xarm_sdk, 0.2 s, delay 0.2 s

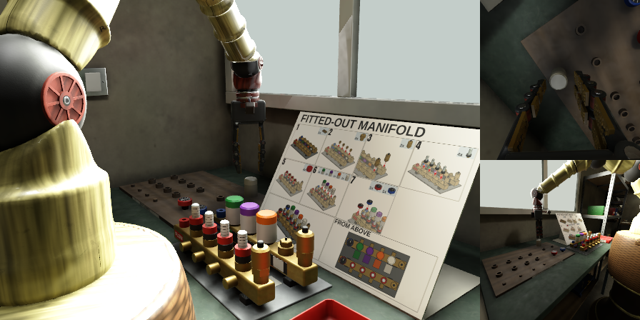R 506 555 955, -1 -1 -100, -96 27 0, 50. Base. Camera 104 -442 1215, 34 91 -22, 93 -36 -3
arm.set_servo_cartesian([506.4, 554.6, 955.1, 179.9, -0.8, -105.7])
arm.set_gripper_position(321)
base.move(0.0, 0.0, 0.0)

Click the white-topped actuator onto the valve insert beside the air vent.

arm.set_servo_cartesian([511.6, 558.5, 943.9, 180.1, -0.2, -105.7])
base.move(0.1, -0.1, 0.0)
